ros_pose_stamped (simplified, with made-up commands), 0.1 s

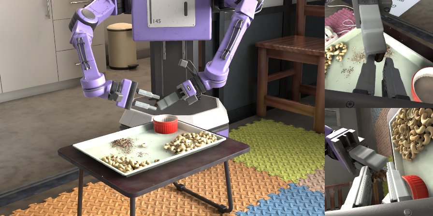R 572 -41 434, -16 93 -34, 31 -28 -91, 28. L 566 -14 423, 13 -87 -47, -94 5 -34, 16. Camera 2064 99 884, -95 -7 -30, -7 100 -3
right_pose: {position: {x: 0.5725, y: -0.0406, z: 0.4339}, orientation: {x: -0.800, y: -0.175, z: -0.025, w: 0.573}}
right_gripper: {position: 0.0280}
left_pose: {position: {x: 0.5656, y: -0.0142, z: 0.4231}, orientation: {x: 0.527, y: -0.677, z: 0.446, w: 0.255}}
left_gripper: {position: 0.0161}

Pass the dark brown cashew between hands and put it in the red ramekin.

right_pose: {position: {x: 0.5728, y: -0.0405, z: 0.4343}, orientation: {x: -0.800, y: -0.174, z: -0.025, w: 0.573}}
right_gripper: {position: 0.0258}
left_pose: {position: {x: 0.5655, y: -0.0141, z: 0.4226}, orientation: {x: 0.527, y: -0.677, z: 0.446, w: 0.255}}
left_gripper: {position: 0.0132}
